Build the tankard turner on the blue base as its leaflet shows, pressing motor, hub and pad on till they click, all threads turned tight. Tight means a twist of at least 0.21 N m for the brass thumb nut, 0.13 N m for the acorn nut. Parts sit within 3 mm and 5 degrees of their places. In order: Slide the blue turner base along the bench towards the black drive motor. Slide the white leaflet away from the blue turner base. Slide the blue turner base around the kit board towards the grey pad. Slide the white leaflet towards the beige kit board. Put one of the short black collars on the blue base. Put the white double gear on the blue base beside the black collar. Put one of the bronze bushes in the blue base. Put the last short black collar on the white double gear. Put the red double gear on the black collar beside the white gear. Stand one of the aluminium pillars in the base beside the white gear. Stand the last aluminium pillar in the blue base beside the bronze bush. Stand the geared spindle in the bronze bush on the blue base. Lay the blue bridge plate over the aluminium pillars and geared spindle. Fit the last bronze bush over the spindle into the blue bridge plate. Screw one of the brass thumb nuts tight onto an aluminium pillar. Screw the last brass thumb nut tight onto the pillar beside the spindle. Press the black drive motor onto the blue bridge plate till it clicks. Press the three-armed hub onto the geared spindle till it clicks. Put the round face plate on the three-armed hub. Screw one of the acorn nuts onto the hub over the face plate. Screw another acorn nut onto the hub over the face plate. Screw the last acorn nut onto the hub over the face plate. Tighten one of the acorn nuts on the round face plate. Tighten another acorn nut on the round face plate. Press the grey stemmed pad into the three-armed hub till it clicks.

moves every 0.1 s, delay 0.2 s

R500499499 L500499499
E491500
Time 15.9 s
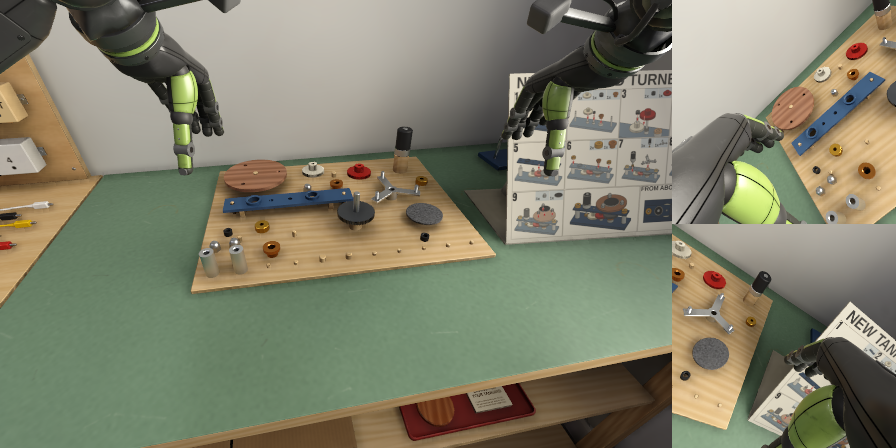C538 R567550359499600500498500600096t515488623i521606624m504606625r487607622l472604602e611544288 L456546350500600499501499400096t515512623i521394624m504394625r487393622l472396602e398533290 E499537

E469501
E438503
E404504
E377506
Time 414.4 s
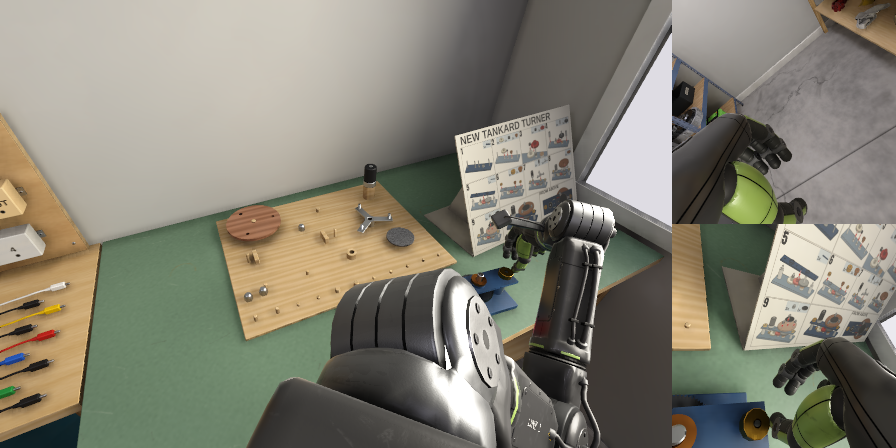C540 R593630370499600501526499597026t510529623i524570625m506570625r490540566l479539560e563619286 L408579120499600500590501543041t515481624i521425625m504425625r487425621l472424609e479582104 E430540

R486500490t507495502
R489500494t507497501
Rt502500500
Rt500501500
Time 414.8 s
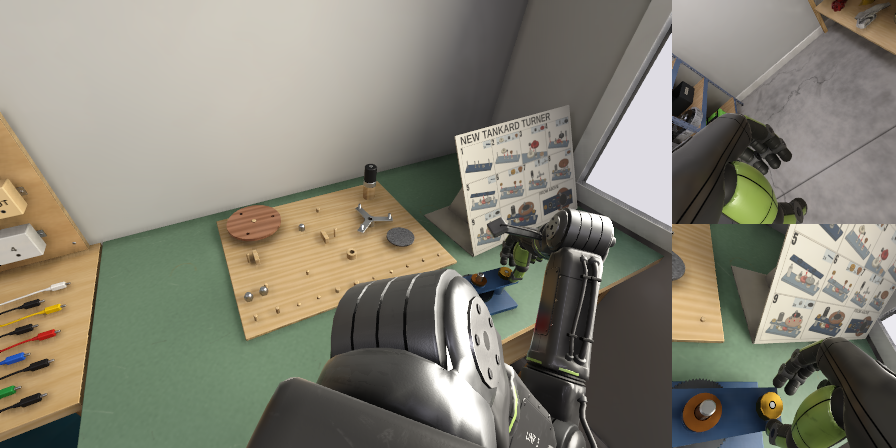C540 R589630365499600501525499597032t514523624i524570625m506570625r490540566l479539560e561621282 L408579120500600500590500543041t515481624i521425625m504425625r487425621l472424609e479582104 E430540

hold
Rt499501500
hold
R497499505
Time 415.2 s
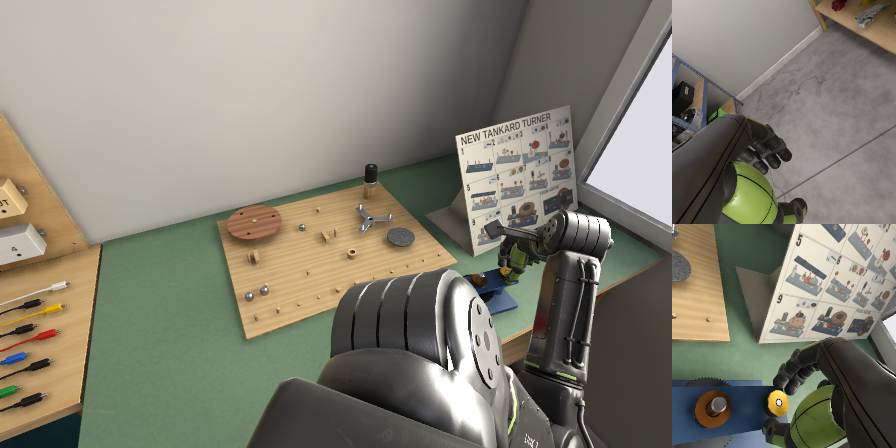C540 R589630365499600501526499597032t515523624i524570625m506570625r490540566l479539560e561621282 L408579120500600500590500543041t515481624i521425625m504425625r487425621l472424609e479582104 E430540

R493499511
R492500515
R496500516
R501500515t500504499
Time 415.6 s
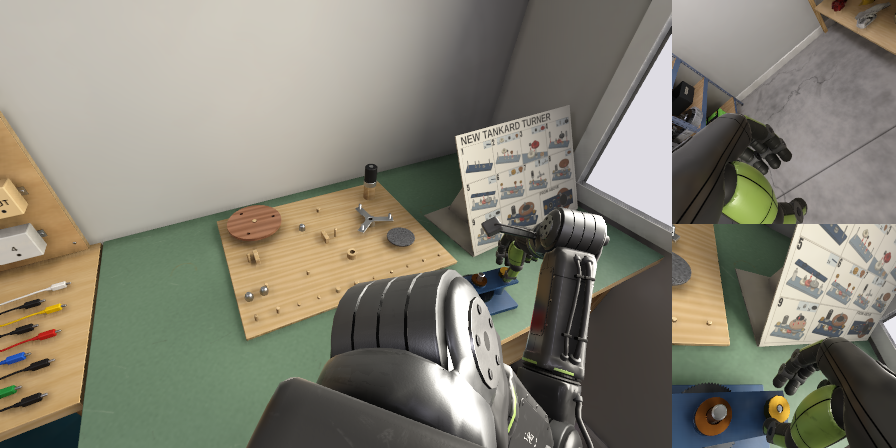C540 R587630368499600501525499597034t515521625i524570625m506570625r490540566l479539560e561621285 L408579120500600500590500543041t515481624i521425625m504425625r487425621l472424609e479582104 E430540

R505500514t500507499
R509499511t498510499
R513500507t496510499
R515500501t493509499
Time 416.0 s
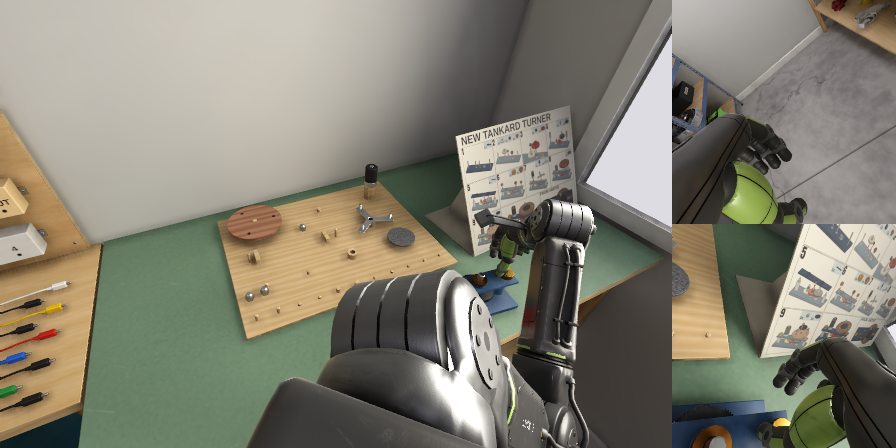C540 R587630373498600501526499597036t520519625i524570625m506570625r490540566l479539560e563619290 L409580120500600500590500543041t515481624i521425625m504425625r487425621l472424609e480582104 E430540

R515500496t488509498
R514500491t487508499
R513500488t483506499
R510499486t480503499
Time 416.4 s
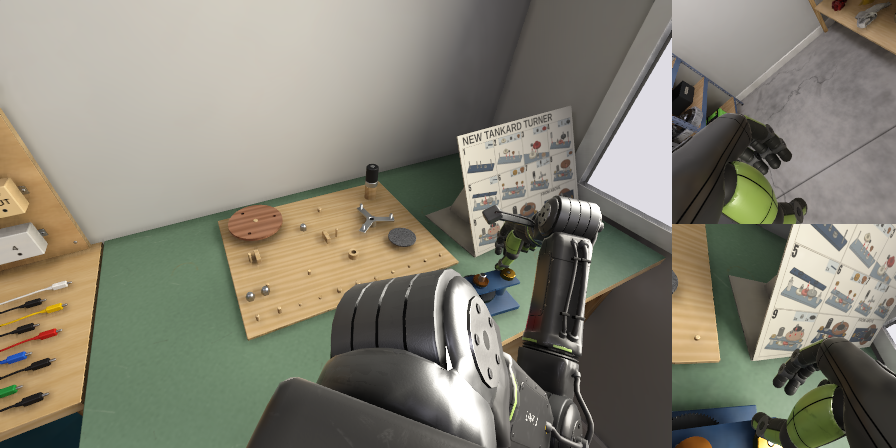C540 R591630373498600501526499597030t529525624i524570625m506570625r490540566l479539560e564618289 L409579120500600500590500543041t515481624i521425625m504425625r487425621l472424609e480582104 E430540

R504500485t478497500
R495501484t480489501e493505490
R487502485t485484502
R486501489t493484502
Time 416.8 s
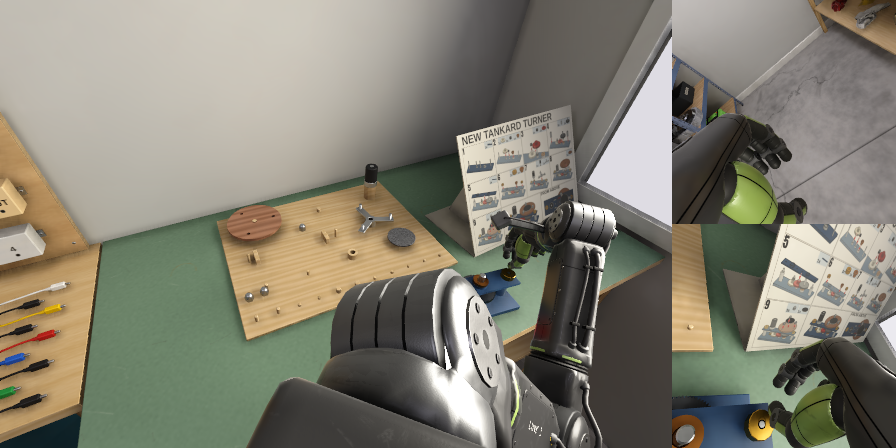C541 R592629369499600502526499597014t512540620i524570625m506570625r490540566l479539560e562619285 L409579120499600500590501543041t515481624i521425625m504425625r487425621l472424609e479582103 E430540

R492500496t501489502
Rt510496502
Rt512501502
R500500501t510503501
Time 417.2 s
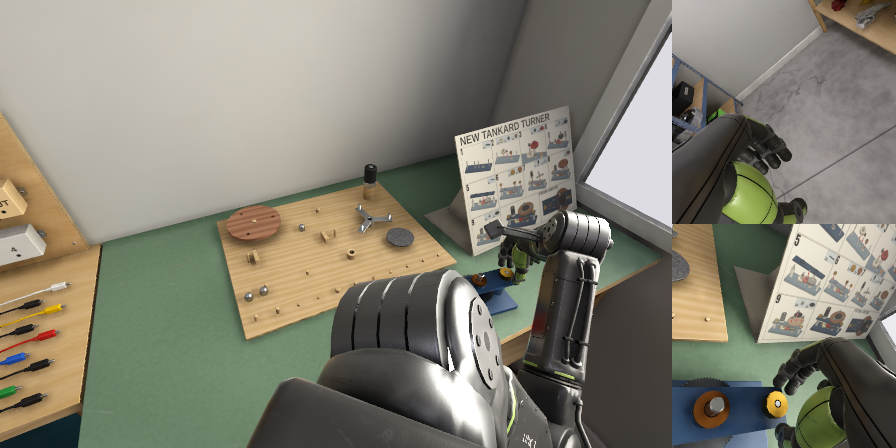C540 R589630365499600501526499597033t503521623i524570625m506570625r490540566l479539560e561621283 L408580120500600500590500543041t515481624i521425625m504425625r487425621l472424609e480582104 E430540

hold
R499499501500499500500t502500500i500501500m500501500
R499499500500491500500
R499499500500482500500
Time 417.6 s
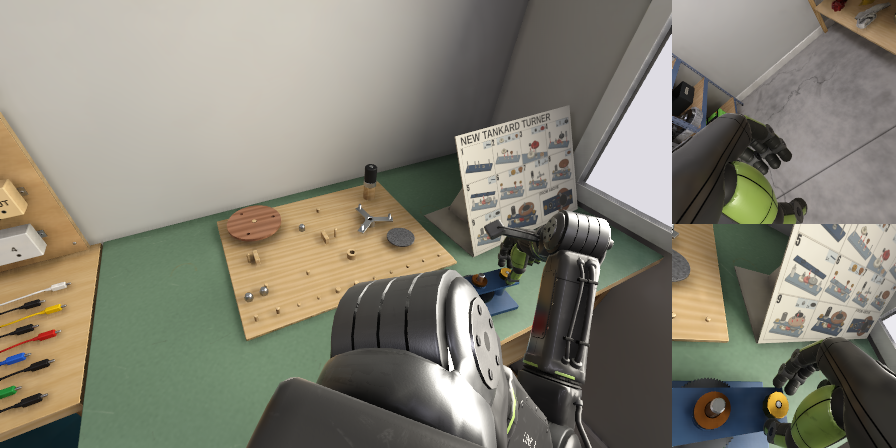C540 R589630365499600501525499597031t515523624i524570625m506570625r490540566l479539560e560621283 L408580120500600500590500543041t515481624i521425625m504425625r487425621l472424609e479582104 E430540

R500499500500474500500
R500499500500470500500
R500500500500471500500
R500500501500475500500e512489508
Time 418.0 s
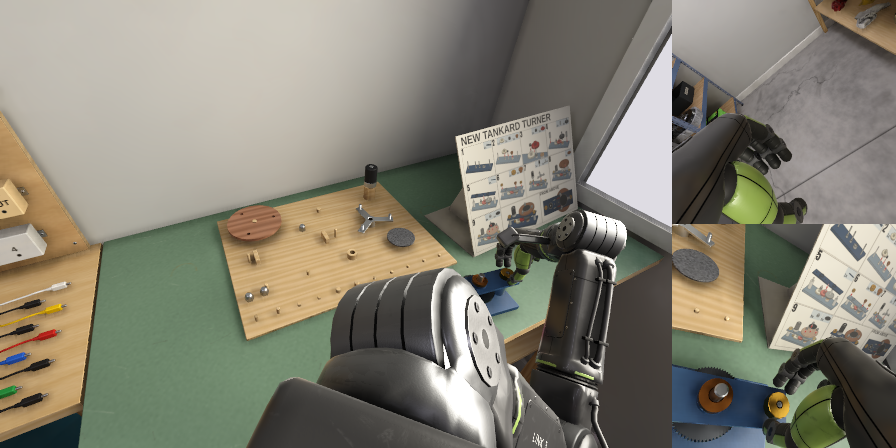C540 R589630365498600501495499600033t515523624i524570625m506571625r490540566l479539560e567616282 L408580120500600500590500543041t515481624i521425625m504425625r487425621l472424609e479582104 E430540

R499499501500485500500
R499499501500495500500
hold
hold
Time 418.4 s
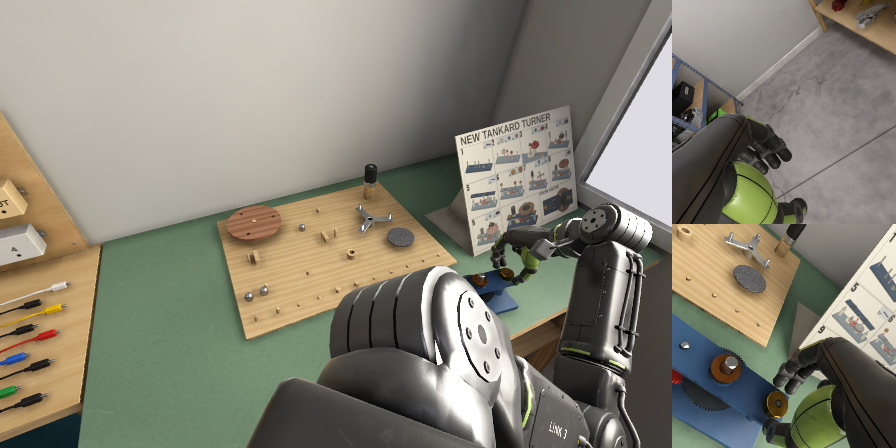C540 R589630365498600500466499594033t515523624i524570625m506571625r490540566l479539560e570613284 L408579120500600500590500543041t515481624i521425625m504425625r487425621l472424609e479582104 E430540

hold
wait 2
R499501500
hold
hold
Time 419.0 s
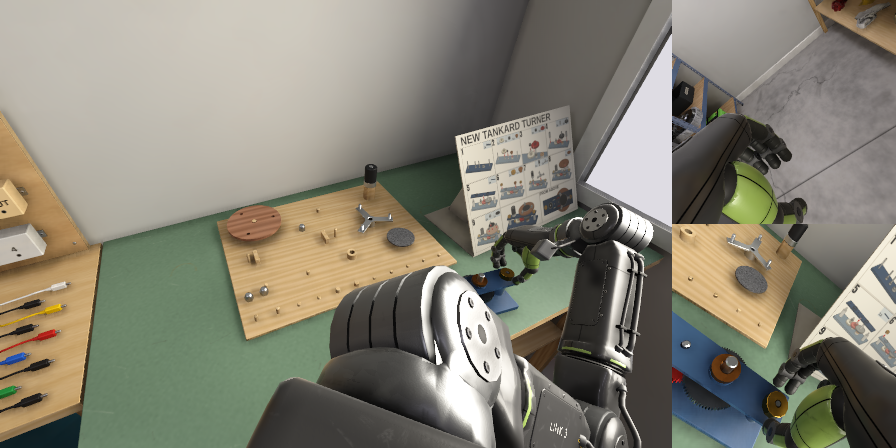C540 R589630365498600500466499594033t515523624i524570625m506571625r490540566l479539560e570613284 L408579120500600500590500543041t515481624i521425625m504425625r487425621l472424609e479582104 E430540

R499499501
hold
Rt500505500i500496500m500495500
R499500501
Rt500505500i500496500
Rt500505500i500496500m500495500
R499500501t500499500i500496500
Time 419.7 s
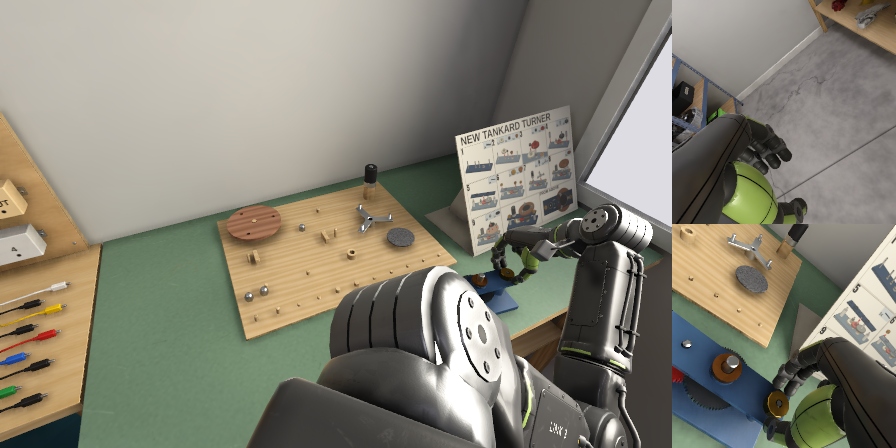C540 R589630365498600500466499594026t515526625i524567625m506567625r490540566l479539560e570613284 L408580120500600500590500543041t515481624i521425625m504425625r487425621l472424609e479582104 E430540

Rt500499500i500496500m501500500
Rt501507499i500499500m500498499
Rt502519495i499495498m500494497r500500498l500500498
Rt503528490i498491496m499489495r500500497
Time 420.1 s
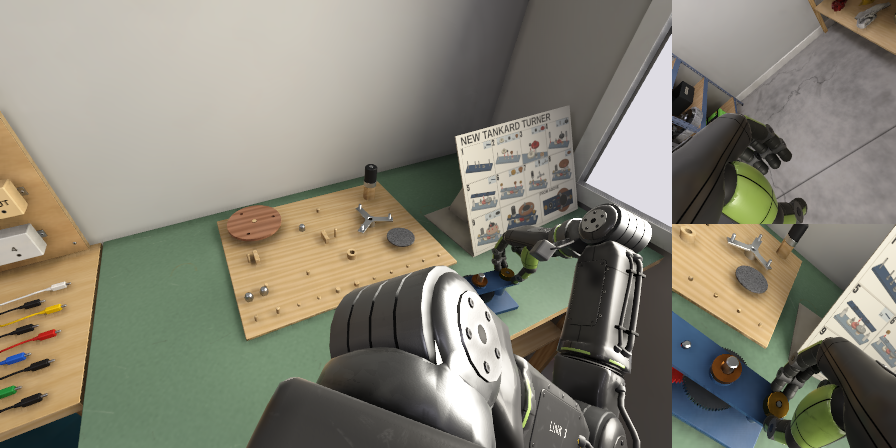C540 R589630365498600500466499594024t515526625i524564625m507565625r490540566l479539560e570613284 L408579120500600500590500543041t515481624i521425625m504425625r487425621l472424609e479582104 E430540

Rt502521493i499492497m499491496l501500497
Rt501518494i499492498r500500497
R499499502500503500500t501519494i499491498m500490497r500500497l501501497
R499499502500508500500
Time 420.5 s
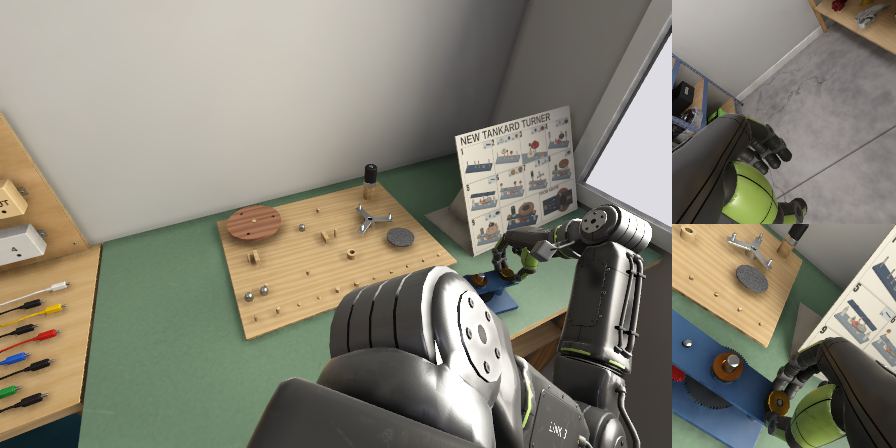C540 R589630365498600500467499594020t516529624i524564625m506565625r490540563l479539557e569613284 L408580120500600500590500543041t515481624i521425625m504425625r487425621l472424609e479582104 E430540

R499499502500512500500t501522492i498491497m500490496r500500497l500500498
R499499501500513500500t502525491i498490496m500489495l500500498
R499499501500513500500t503526490i498489496m500488495r500501497l500500498
R499499502500514500500l500501498
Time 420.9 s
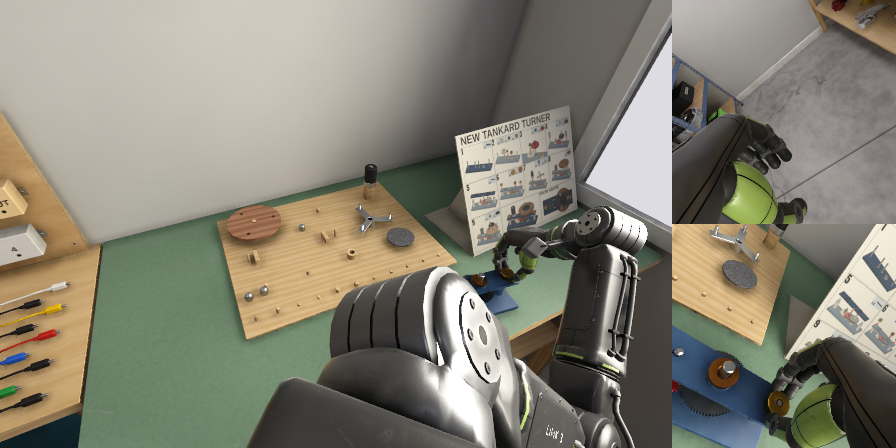C540 R589630365498600500481499598019t513529624i524563625m506564625r490540559l479540554e568615283 L408580120500600500590500543041t515481624i521425625m504425625r487425621l472424609e479582104 E430540

R499499502500514499500t506526491i498490497
R499499501500513499500r499501498l500501499
R499499501500513500500t509526490l500501499
R499499501500514500500
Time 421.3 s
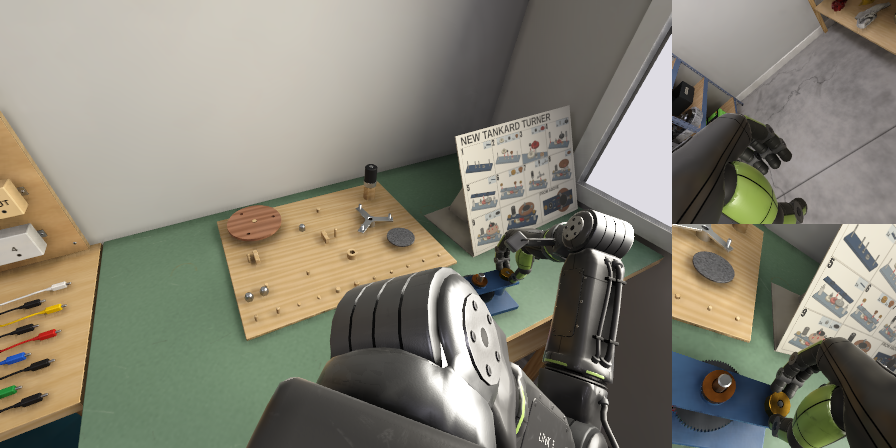C540 R588630365499600501500499600019t511530624i524562624m507565625r490541557l479541552e565618282 L408580120500600500590500543041t515481624i521425625m504425625r487425621l472424609e479582104 E430540

R499499501500514500500
R499499501500514500500t510526490m498486494r500501499
R499499501500512500500
R499499501500508500500
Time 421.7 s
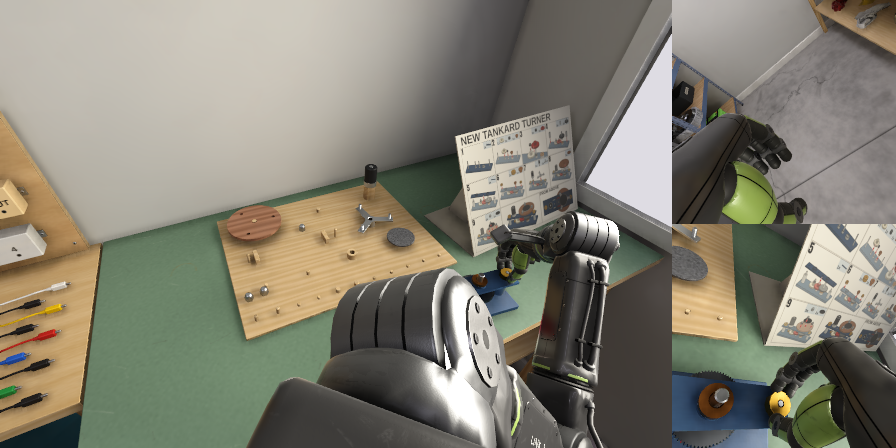C540 R588630365498600501521499598019t511530624i524562625m507565625r490542556l478541551e562620281 L408580120500600500590500543041t515481624i521425625m504425625r487425621l472424609e479582104 E430540

R500499501500505500500
R500499502500505500500t511525491r500501500
R500499502500505500500
R499499501500505500500
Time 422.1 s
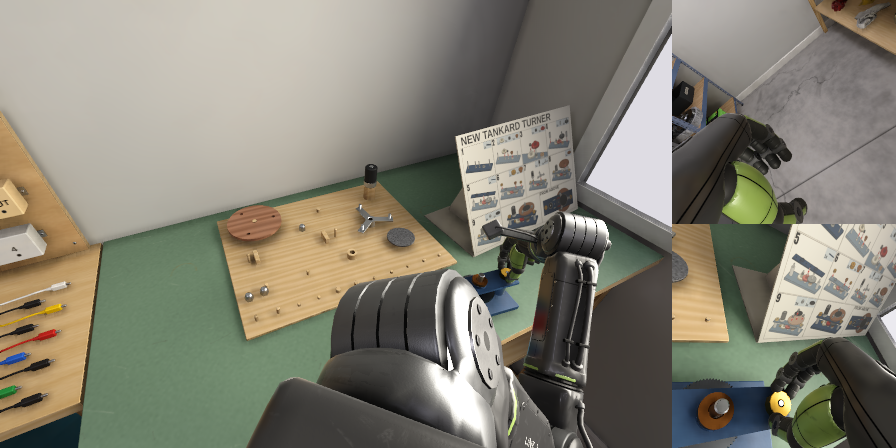C540 R588630365498600501530499595019t512530624i524562625m505565625r490543556l478541551e560621282 L408580120500600500590500543041t515481624i521425625m504425625r487425621l472424609e479582104 E430540

R499499501500505500500e496503504
R499499501500505500500
R499499501500505500500
R499499501499505499500
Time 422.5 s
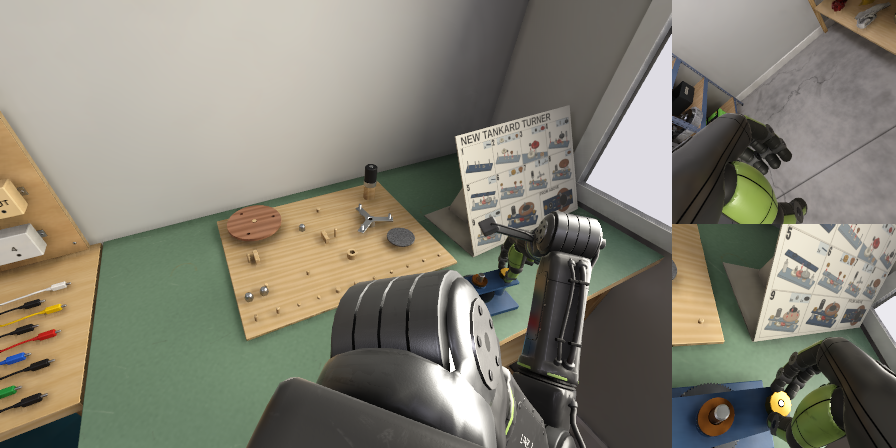C540 R588630365498600502536499593019t513530624i524562625m505565625r490543556l478541551e559622283 L408579120500600500590500543041t515481624i521425625m504425625r487425621l472424609e479582104 E430540

R499499501500505500500
R500499501500505500500
R499500501500500500500
Rt511526490i498490496
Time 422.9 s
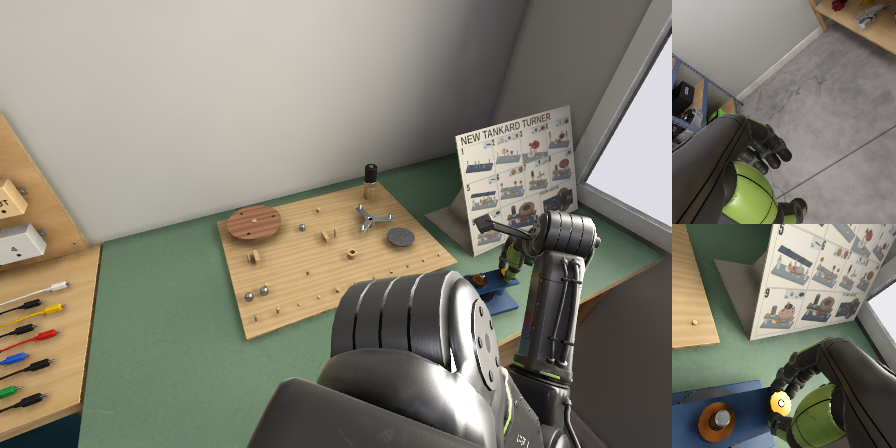C540 R588630365499600501542499591019t513530624i524562625m505565625r490543556l478541551e558623283 L408579120500600500590500543041t515481624i521425625m504425625r487425621l472424609e479582104 E430540

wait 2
R499499501
Rt510524491i497490497m500487494
Rt505512497i499495499m500493498
Rt500499500i501500500m500500501
R499498501t500498500i501502500m500502500
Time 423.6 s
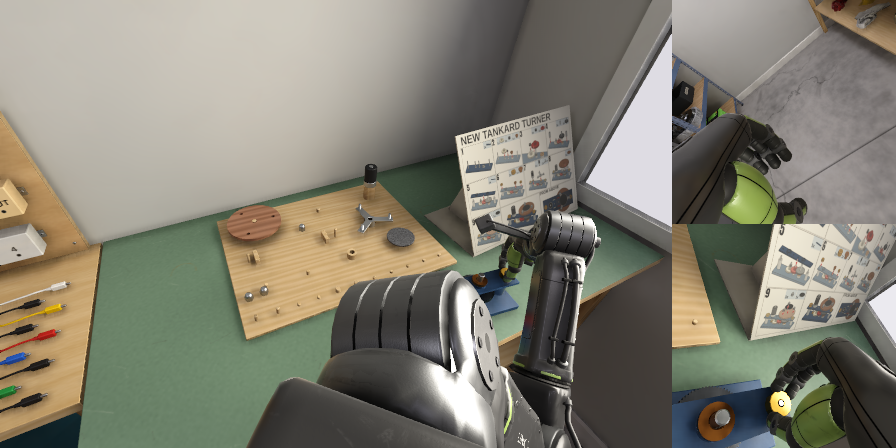C540 R588630365499600501540499592020t513530624i524563625m505565625r490543556l478541551e558623283 L408579120500600500590500543041t515481624i521425625m504425625r487425621l472424609e479582104 E430540

Rt501496500i500504500m500504500
Rt501494500i499507500m500505499r500498502l500499501
R499499500t502494500m501505499r500499504l500499503
Rt501497500m501502499r500498507l501497504
Rm501500500l501499505
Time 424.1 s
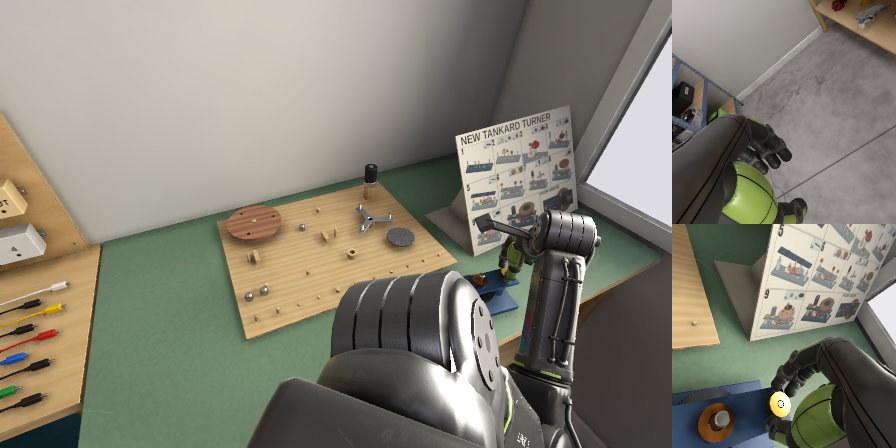C540 R588630365499600501540499592030t514524624i524568625m505570625r490542557l478541552e559622283 L408579120500600500590500543041t515481624i521425625m504425625r487425621l472424609e479582104 E430540

R500499501r500500504
Ri500500501r500500502l500500503
Rr500500502
Rl500500502
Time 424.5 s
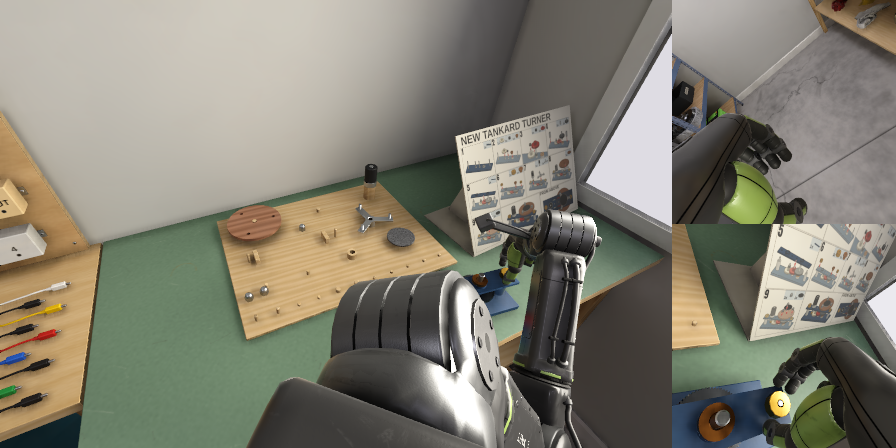C540 R588630365499600501540499592034t515522624i524571625m506571625r490541563l479539557e559622283 L408579120500600500590500543041t515481624i521425625m504425625r487425621l472424609e479582104 E430540

Rt500492500i500508500m500508500r500500502
Rt500490500i500511499m500510500r500499501
Rm500509500r500499501
Ri500504500
hold
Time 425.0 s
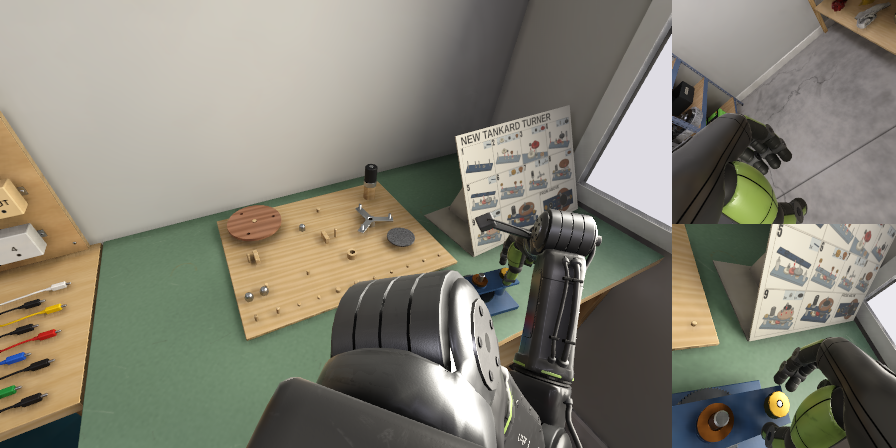C540 R588630365499600501540499592049t515515624i524579625m506579625r490540566l478539559e559622283 L408579120500600500590500543041t515481624i521425625m504425625r487425621l472424609e479582104 E430540

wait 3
R499498501
R499489501
R497480503
R488476512500499500500
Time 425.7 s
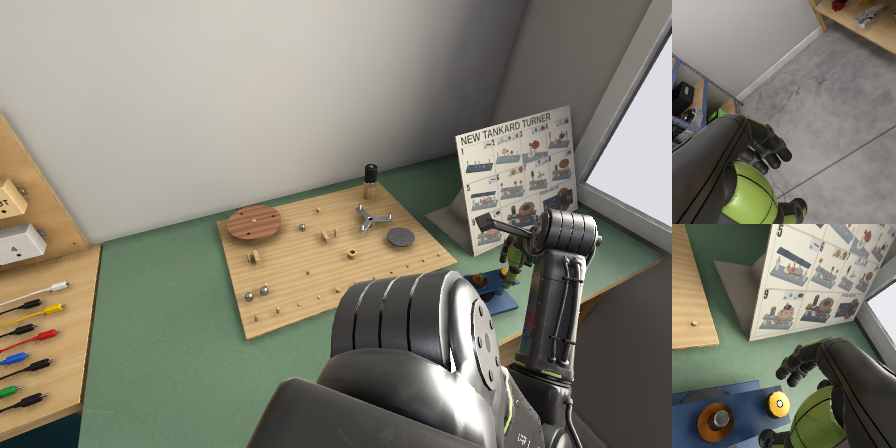C540 R588629365499600501540499591053t515513624i524581625m506581625r490540566l479539559e559622284 L408579120500600500590500543041t515481624i521425625m504425625r487425621l472424609e479582104 E430540

R478477523499497500500
R469483534499495499500
R464489540500495499500
R461492543500495500500
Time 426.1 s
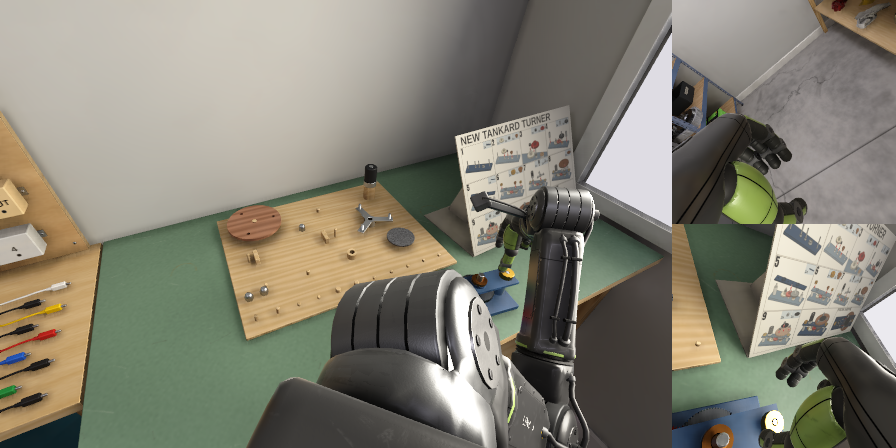C540 R582619372499600501538499593053t515513624i524581625m506581625r490540566l479539559e563618294 L408579120500600500590500543041t515481624i521425625m504425625r487425621l472424609e479582104 E430540

R462492542500495500500
R462492542500495500500
R462492542500495500500
R461492542500495500500
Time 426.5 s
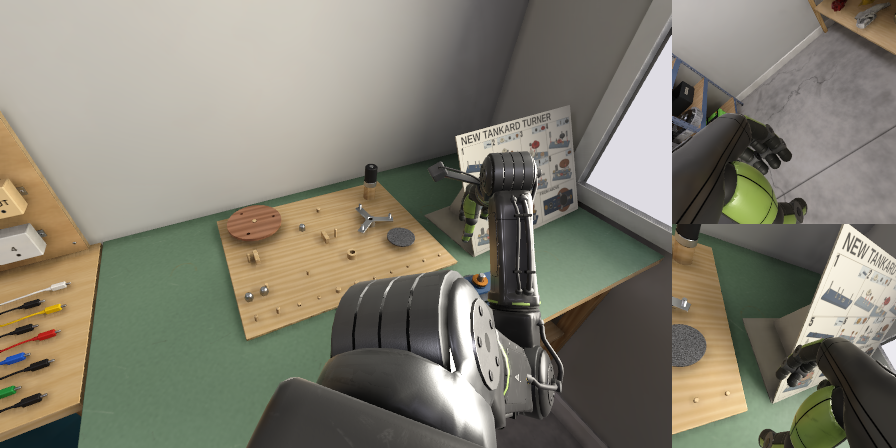C540 R566616389499600501530500595053t515513624i524581625m506581625r490540566l479539559e561614310 L408579120500600500590500543041t515481624i521425625m504425625r487425621l472424609e479582103 E430540

R461492541500495500500
R461491541501495500500
R461491542501495500500
R462492542500495500500
